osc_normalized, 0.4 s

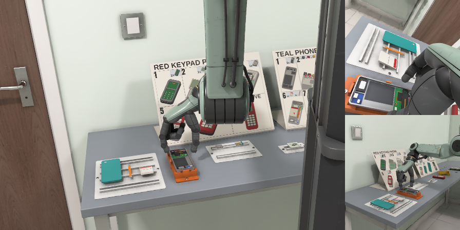R 272 -372 858, -1 14 -99, 98 18 1, 42, tips 19 14 149, 20 97 150, 8 52 89, -13 48 79. Base. Camera 8 562 1350, 27 -89 -37, -96 -26 -6

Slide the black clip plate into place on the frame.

[-0.013, -0.027, 0.018, 0.016, -0.004, -0.434, 0.27, 0.000, 0.000, 0.000, 0.000, 0.000, 0.000, 0.000, 0.000, 0.000, 0.000, 0.000, 0.000, 0.000, 0.000, 0.000]
